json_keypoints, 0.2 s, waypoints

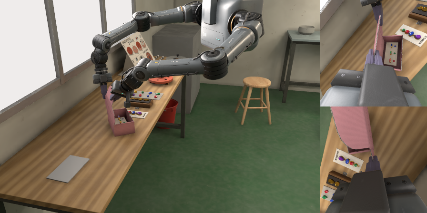R 648 -120 138, 1 34 -94, 100 -2 0, 1. L 639 48 197, 30 -71 -64, -89 2 -45, 6. Base. Camera 916 1377 767, -33 -85 -42, -93 37 -1
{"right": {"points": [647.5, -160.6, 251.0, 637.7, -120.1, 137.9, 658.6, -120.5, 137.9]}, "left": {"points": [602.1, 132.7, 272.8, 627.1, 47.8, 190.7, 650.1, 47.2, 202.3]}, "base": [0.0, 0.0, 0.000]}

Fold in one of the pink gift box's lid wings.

{"right": {"points": [647.7, -160.4, 250.4, 638.0, -119.7, 137.5, 658.0, -120.0, 137.5]}, "left": {"points": [570.8, 133.7, 248.3, 620.4, 47.5, 180.0, 637.9, 47.2, 197.6]}}
